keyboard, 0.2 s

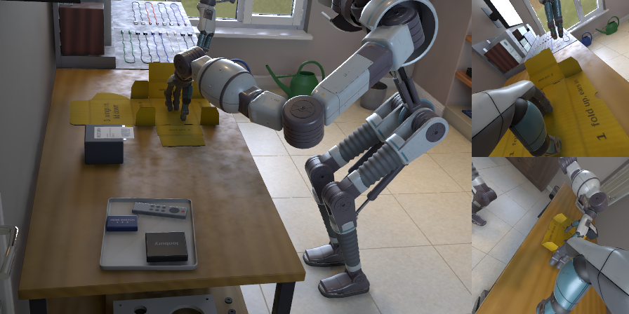R -72 730 2197, -24 95 21, 4 22 -97, 88, tips 21 4 153, 30 112 155, 6 114 155. L -121 850 1866, -1 100 0, 47 0 -88, 61, tips 21 -18 153, 30 -98 155, 6 -99 155. Base. Camera 1633, 4 48 88, 100 -9 0

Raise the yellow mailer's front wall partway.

R> d6 f3 s17 k2 q1 j2 x6 thumb 0 -1 0 index 0 -1 0 middle 0 -4 0 L> x1
